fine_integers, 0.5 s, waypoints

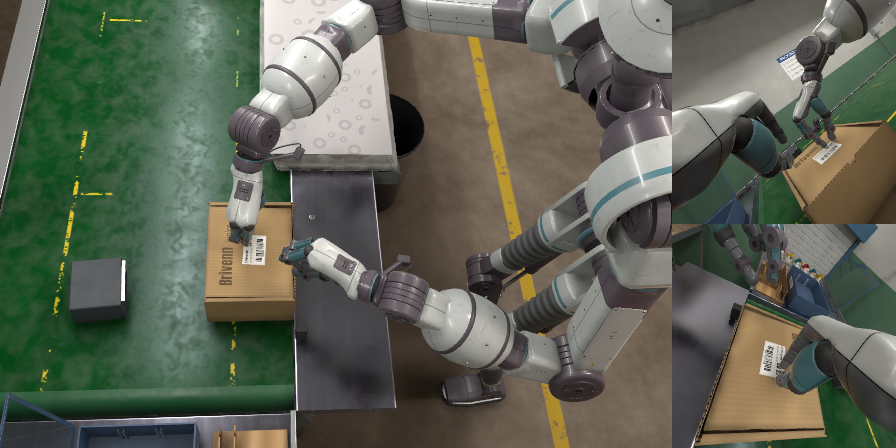R 734 -10 129, 1 0 -100, 31 95 0, 0, tips 21 46 153, 23 78 157, 9 55 93. L 640 115 211, 65 -25 -72, -63 36 -69, 9, tips 21 -37 153, 23 -80 154, 9 -54 87. Base. Camera 692 776 1480, -10 -51 -85, -100 5 8
73445,-1047,12928,4889,30954,-35,0,2093,4643,15332,2297,7820,15718,854,5456,9280,63992,11549,21053,-13289,21785,-8139,913,2129,-3742,15262,2319,-7975,15448,892,-5414,8699,0,0,0

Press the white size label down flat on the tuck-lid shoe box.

73197,-1498,11551,4994,31011,-525,0,2090,4658,15330,2537,6314,15269,816,5469,9326,61977,14256,24184,-14429,22032,-7289,2717,2116,-2384,15310,2179,-9212,15452,895,-5373,9172,20,-20,-4
